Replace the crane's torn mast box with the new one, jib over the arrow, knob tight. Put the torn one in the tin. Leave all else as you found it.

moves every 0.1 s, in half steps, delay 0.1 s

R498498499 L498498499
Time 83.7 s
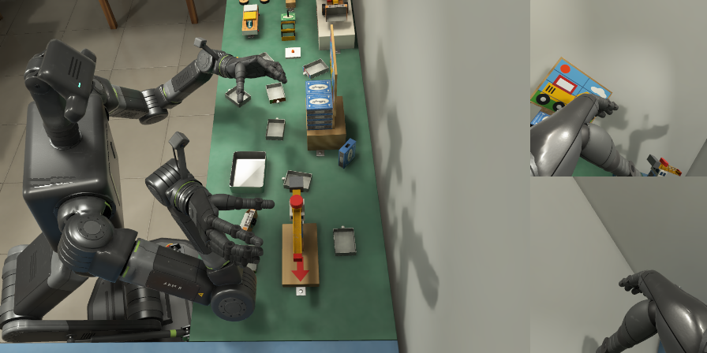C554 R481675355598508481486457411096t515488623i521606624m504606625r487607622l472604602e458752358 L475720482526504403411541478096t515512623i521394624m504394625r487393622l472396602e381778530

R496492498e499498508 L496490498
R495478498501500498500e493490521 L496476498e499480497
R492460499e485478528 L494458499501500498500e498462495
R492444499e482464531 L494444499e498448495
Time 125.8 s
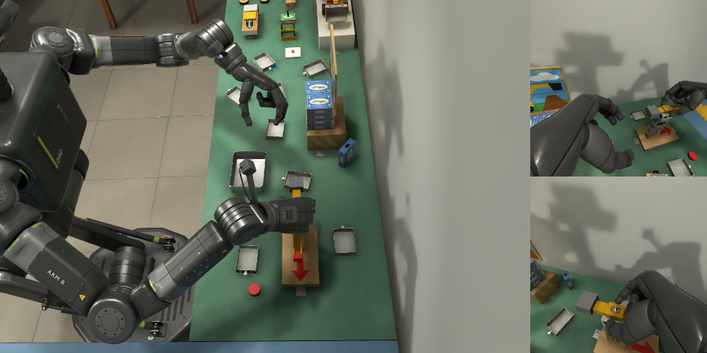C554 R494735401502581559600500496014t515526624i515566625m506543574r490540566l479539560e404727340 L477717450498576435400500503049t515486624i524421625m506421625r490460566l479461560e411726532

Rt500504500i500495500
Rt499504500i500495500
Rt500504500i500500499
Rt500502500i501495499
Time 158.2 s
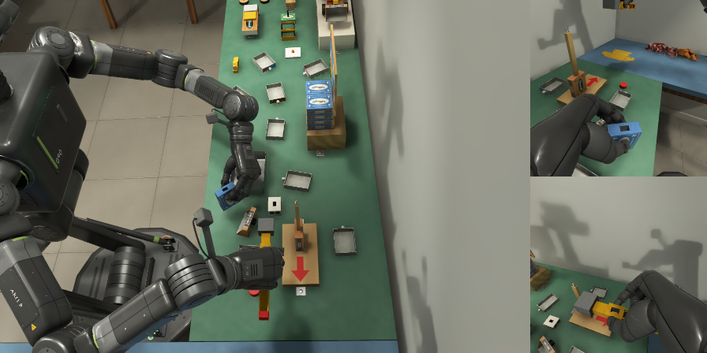C554 R478719365502581559600500497008t516530624i515561625m506545562r490543556l478542551e387719318 L451760431448575460439500579015t515469625i525440626m506438625r490460558l479460553e407736525

L553390484500482500500
L559392480498480499500r499499499l500499499
L563396477498478499500
L564394474498476499500
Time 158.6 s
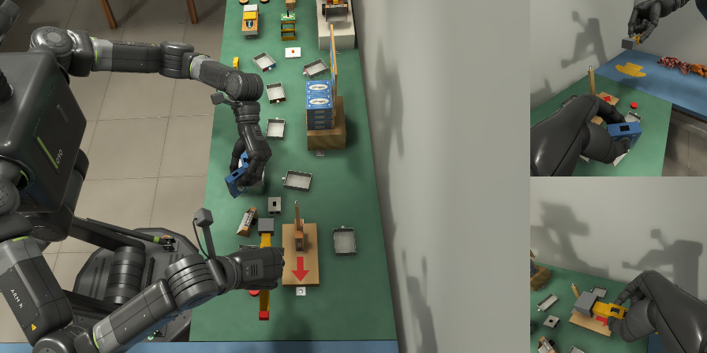C554 R478719364502581559600500497008t516530624i515561625m506545562r490543556l478542551e387719318 L463737426454575453429500570015t515469625i525440626m506438625r490459556l478458551e417724521

L564398469500472500500r500498499
L566402466500470500500
L568408460500466500500
L568418456500462500500
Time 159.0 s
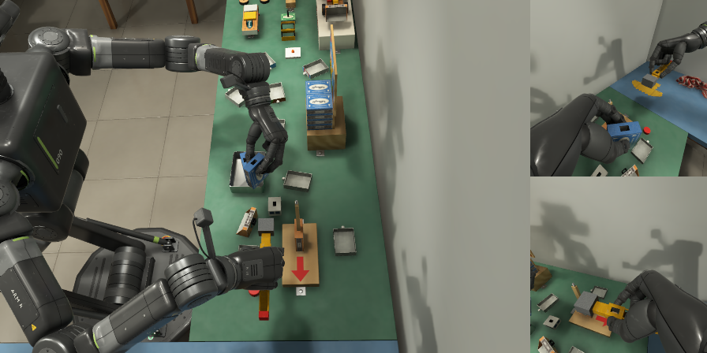C554 R478719364502581559600500497008t516530624i515561625m506545562r490543556l478542551e387719318 L475721420462575446418500558015t515469625i525440626m506438625r490457556l478458551e423716516

L563434451501458498500e526442452
L554450452499458497500e520450456
L546468457499456497500
L535486461498456499500
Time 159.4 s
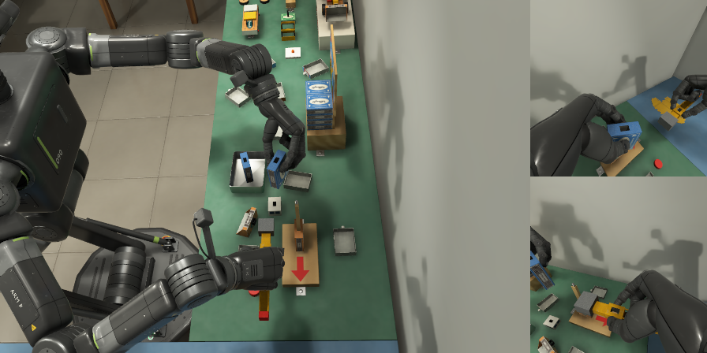C554 R478719364502581559600500497008t516530624i515561625m506545562r490543556l478542551e387719318 L488709410478575438406500534015t515469625i525440626m506438625r490457556l478458551e428705506

L527500468500456500500
L518510473500458500500
L510514483500462500500
L502522490500468500500
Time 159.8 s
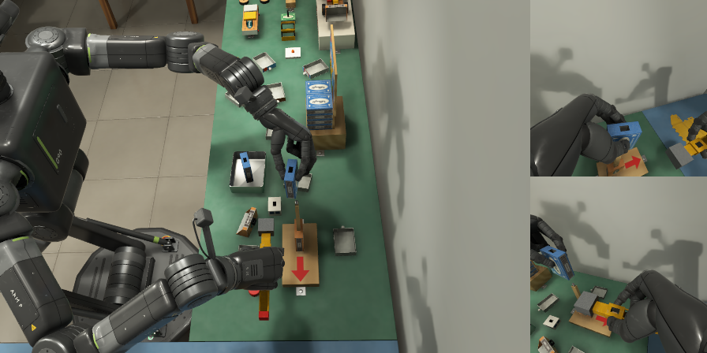C554 R478719364502581559600500497008t516530624i515561625m506545562r490543556l478542551e387719318 L494710404496575435400500506015t515469625i525440626m506438625r490457556l478458551e430702500

L497528497500478500500
L498536499500488500500
L499532502
hold
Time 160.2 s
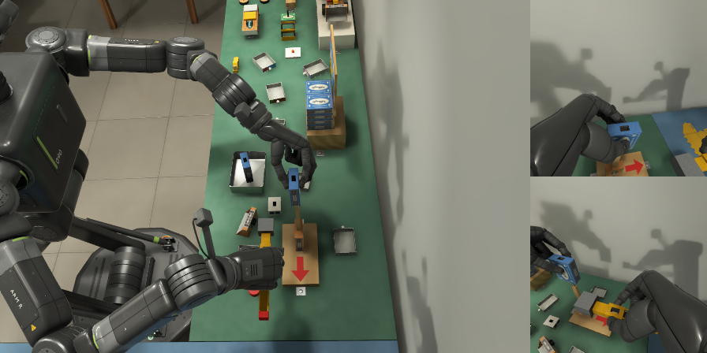C554 R478719365502581559600500497008t516530624i515561625m506545562r490543556l478542551e387719318 L494717403504575435400500493015t515469625i525440626m506438625r490457556l478458551e429706498

hold
L497498503
hold
hold
L498500504496500500500
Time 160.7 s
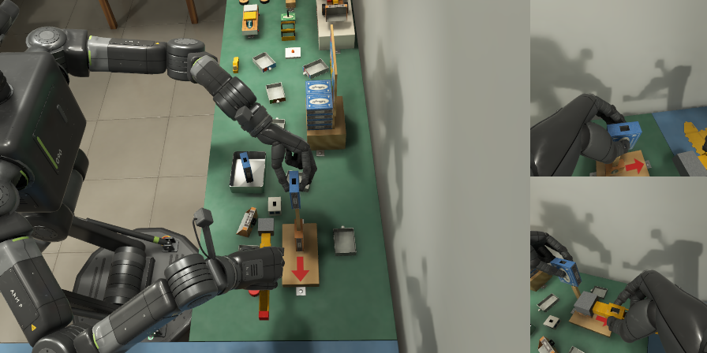C554 R478719364502581559600500497008t516530624i515561625m506545562r490543556l478542551e387719318 L494717403504575435400500493015t515469625i525440626m506438625r490457556l478458551e429706498

L499504506493498501500
L499506506493498501500
L498506504
L497506501497500501500
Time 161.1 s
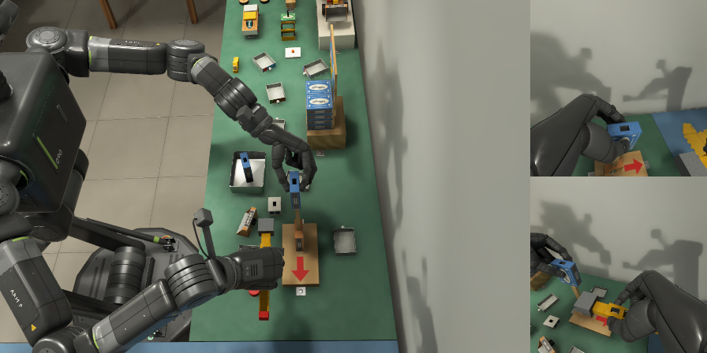C554 R478719364502581559600500497008t516530624i515561625m506545562r490543556l478542551e387719318 L495718403504573432400499492015t515469625i525440626m506438625r490457556l478458551e428708499

L497508501
L497508501t503489497i498508497
L498508504
L498510504
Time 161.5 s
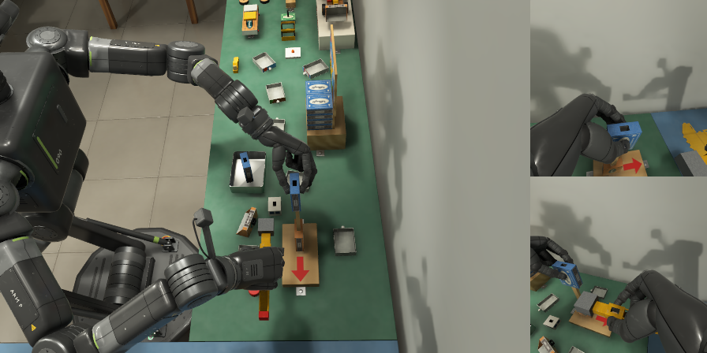C554 R478719364502581559600500497008t516530624i515561625m506545562r490543556l478542551e387719318 L495720403504573431400498492015t515469625i524440626m506438625r490457556l478458551e428709499

L498510504
L497508501
L497506501
L497504501
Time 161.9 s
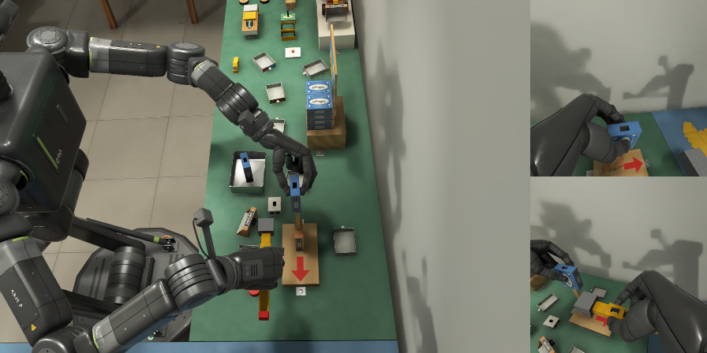C554 R478719364502581559600500497008t516530624i515561625m506545562r490543556l478542551e387719318 L495722403504573431400498492015t515470625i524440626m506438625r490457556l478458551e428711499

hold
hold
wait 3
L497496503
hold
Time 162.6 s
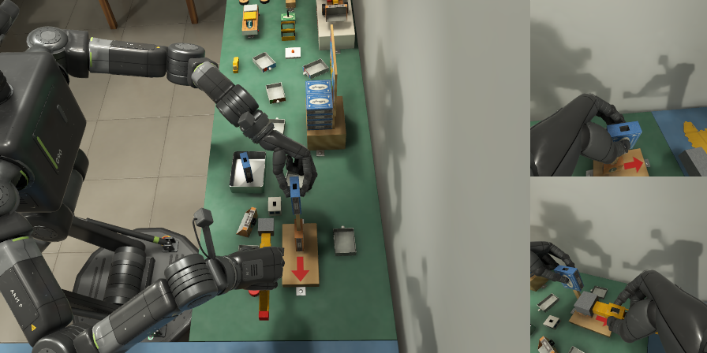C554 R478719364502581559600500497008t516530624i515561625m506545562r490543556l478542551e387719318 L495723403504573431400498492015t515470625i524440626m506438625r490457556l478458551e428711499

hold
hold
L497516501e499504502
L497536501e497514503
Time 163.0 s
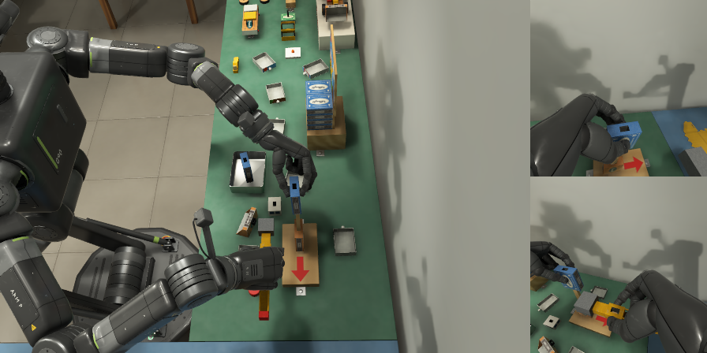C554 R478719364502581559600500497008t516530624i515561625m506545562r490543556l478542551e387719318 L494723403504573431400498492015t515470625i524440626m506438625r490457556l478458551e428711500

L498558504e492526503
L498564504
L498570504
L497570503t501489497
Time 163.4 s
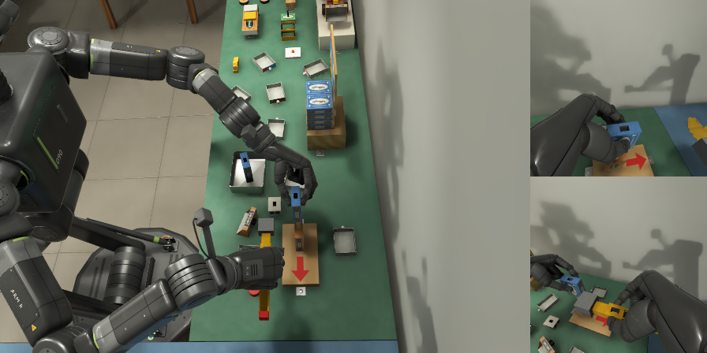C554 R478719364502581559600500497008t516530624i515561625m506545562r490543556l478542551e387719318 L495734403504573431400498492015t515469625i524440626m506438625r490457556l478458551e426715500

L497566503
L497558503
L498546504
L498532504
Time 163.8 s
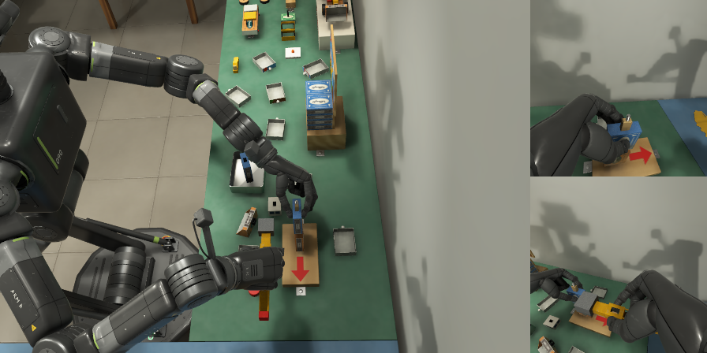C554 R478719364502581559600500497008t516530624i515561625m506545562r490543556l478542551e387719318 L495747403504573431400498492015t515469625i524440626m506438625r490457556l478458551e423723500

L498516504
hold
hold
hold
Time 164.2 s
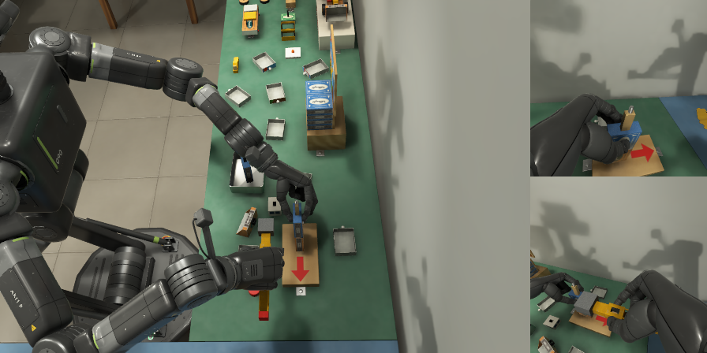C554 R478719364502581559600500497008t516530624i515561625m506545562r490543556l478542551e387719318 L495750403504573431400498492015t515469625i524440626m506438625r490457556l478458551e423724499

L498500504t501492498i499506498m500503499
Lt500497500i500502500m500501500
Lt500501500i500499500m500499500
Lt500501500i500499500m500499500
Lt500502500i500498500m500498500
Lt500502500i500498500m500497500
L498492510t500505500i499493500m500494500r500501501l500501501
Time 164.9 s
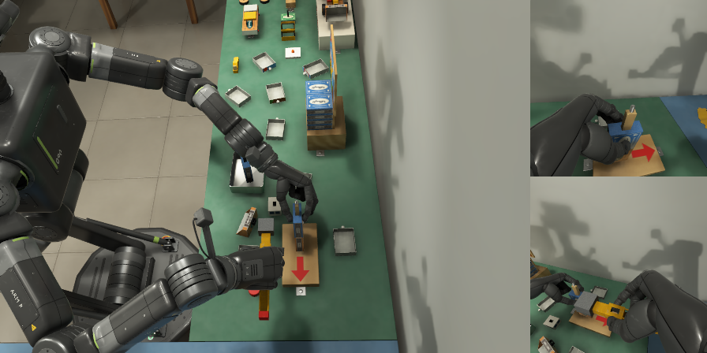C554 R478719365502581559600500497008t516530624i515561625m506545562r490543556l478542551e387719318 L495750403504573432400498492020t515472625i525437626m506435625r490457556l478458551e423724499

L497490521t500509499i499488499m500490500r500501502l500500503e502492521
L500484544t500513499i500485499m500486500r500502506l500501504
L500482564t500514499i500486499m500485500r500501504l501503504
L496480583500502500500m500492500l501502505
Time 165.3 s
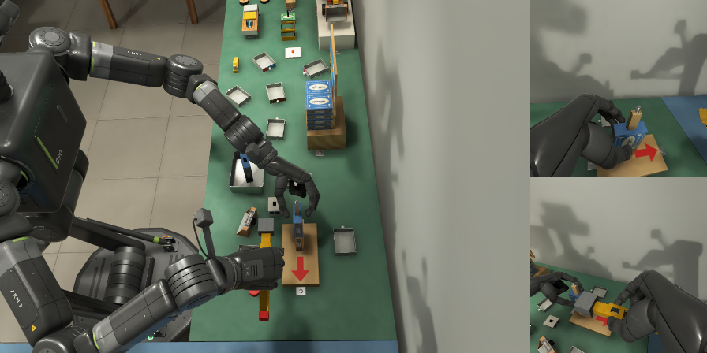C554 R478719364502581559600500497008t516530624i515561625m506545562r490543556l478542551e387719318 L495749407504573432400498492040t515481624i524426626m506425625r490459559l478459554e423723503

L486486590501506498500r500502503
L465508589503508499500t500501500r500502503e472502588
L446532581503510499500r500501503l500500502e461512588
L433556571503510499500e453522580
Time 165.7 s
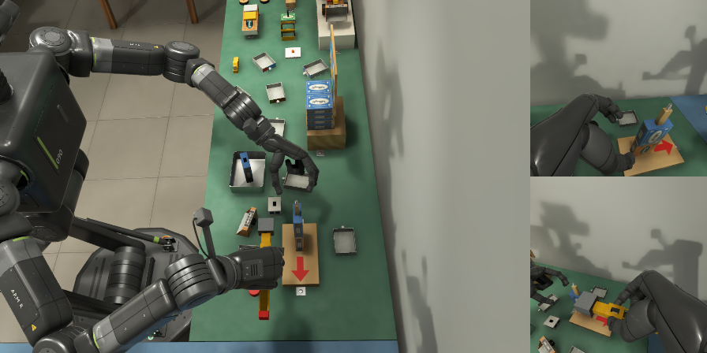C554 R478719365502581559600500497008t516530624i515561625m506545562r490543556l478542551e387719318 L492747423503573432400499495058t515490624i524417625m506417625r490461563l479461558e419723518

L438570560503508499500r500499501e451528566
L450582543503508499500r500499501
L467584529503506499500r500499501
L482570516503506499500
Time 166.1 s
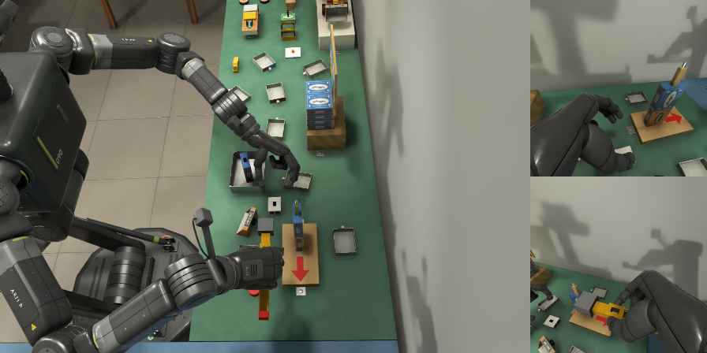C554 R478719365502581559600500497008t516530624i515561625m506545562r490543556l478542551e387719318 L481760435500575434400500500058t515490624i524417625m506417625r490460565l478461560e410728531

L492552508
L497526503
hold
hold
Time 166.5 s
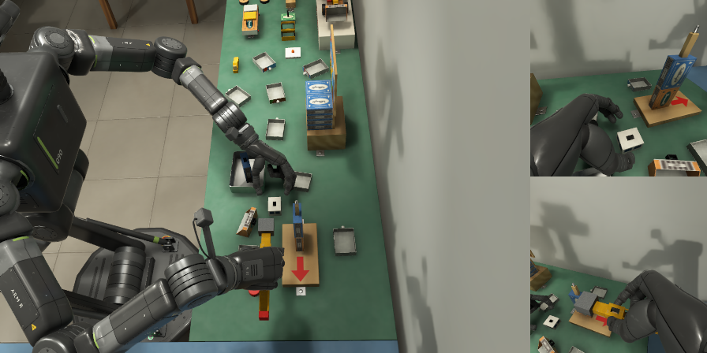C554 R478719364502581559600500497008t516530624i515561625m506545562r490543556l478542551e387719318 L479772437498575434400500503058t515490624i524417625m506417625r490460566l478461560e407732532

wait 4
L500498500
hold
hold
hold
